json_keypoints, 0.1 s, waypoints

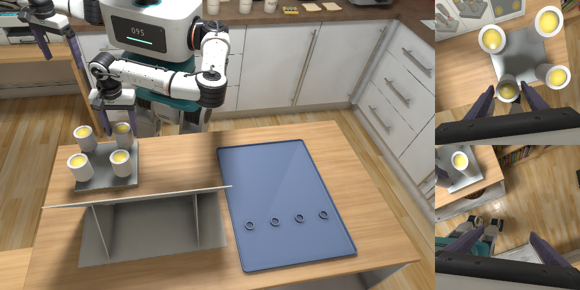R 259 -259 232, 0 0 -100, 0 -100 0, 128. L 395 45 114, 1 0 -100, 39 -92 0, 75. Base. Camera 928 560 837, -63 -20 -75, -35 93 5
{"right": {"points": [259.4, -259.2, 352.2, 259.4, -185.1, 232.3, 259.4, -333.1, 232.2]}, "left": {"points": [393.9, 45.1, 233.7, 413.3, 1.4, 113.8, 376.0, 89.0, 113.6]}, "base": [0.0, 0.0, 0.000]}

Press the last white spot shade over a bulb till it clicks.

{"right": {"points": [259.8, -259.7, 351.8, 259.7, -185.6, 231.9, 259.7, -333.6, 231.8]}, "left": {"points": [395.6, 44.6, 248.2, 413.5, 0.5, 128.2, 376.8, 88.4, 128.2]}}
